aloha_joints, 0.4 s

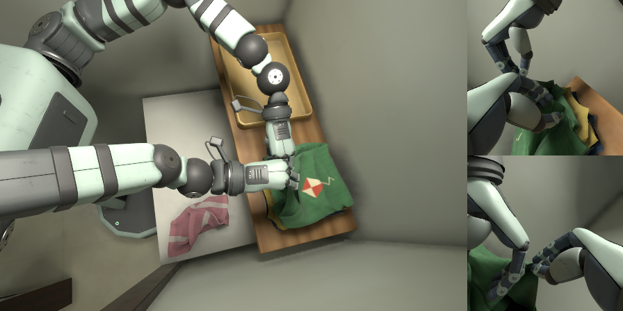R joints 151 -7 27 106 23 40 10, 629 -19 523, 73 13 -67, 66 12 74, 0, tips 13 29 104, 19 39 104, 3 37 105, -11 38 102. L joints 115 30 62 78 8 -32 -78, 607 15 455, 15 -40 -90, -30 85 -43, 21, tips 13 -22 104, 17 -56 105, 4 -56 105, -10 -56 102. Torso joints 843. Base. Camera 482 -149 965, 5 33 -94, 99 14 10
[2.010, 0.522, 1.081, 1.361, 0.145, -0.564, -1.363, 0.26, 0.013, -0.022, 0.104, 0.017, -0.056, 0.105, 0.004, -0.056, 0.105, -0.010, -0.056, 0.102, 2.637, -0.127, 0.471, 1.857, 0.405, 0.698, 0.170, 0.00, 0.013, 0.029, 0.104, 0.019, 0.039, 0.104, 0.003, 0.037, 0.105, -0.011, 0.038, 0.102, 0.843, 0.000, 0.000, 0.000]

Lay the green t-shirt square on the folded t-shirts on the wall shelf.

[2.118, 0.541, 1.035, 1.415, 0.243, -0.573, -1.332, 0.28, 0.013, -0.021, 0.104, 0.017, -0.057, 0.105, 0.004, -0.057, 0.105, -0.010, -0.057, 0.102, 2.636, -0.127, 0.471, 1.857, 0.405, 0.698, 0.170, 0.00, 0.013, 0.034, 0.103, 0.018, 0.035, 0.103, 0.003, 0.035, 0.104, -0.011, 0.038, 0.102, 0.843, 0.000, 0.000, 0.000]
